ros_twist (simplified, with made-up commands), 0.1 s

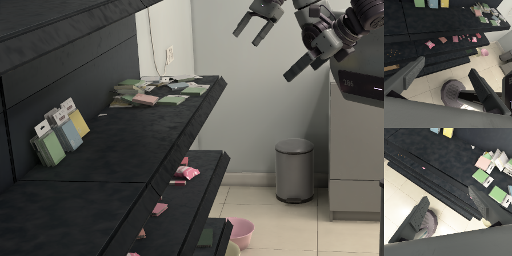R 150 -479 237, 66 -15 -73, -1 -98 20, 92. L 429 81 254, 16 -74 -65, -97 -25 5, 104. Camera 1451 1157 568, -52 -80 -29, -83 56 -6

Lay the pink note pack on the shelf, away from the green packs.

right_twist: {linear: {x: 0.052, y: -0.061, z: -0.049}, angular: {x: -0.57, y: 0.89, z: 0.50}}
right_gripper: {position: 0.092}
left_twist: {linear: {x: 0.000, y: 0.000, z: 0.000}, angular: {x: 0.00, y: 0.00, z: 0.00}}
left_gripper: {position: 0.104}
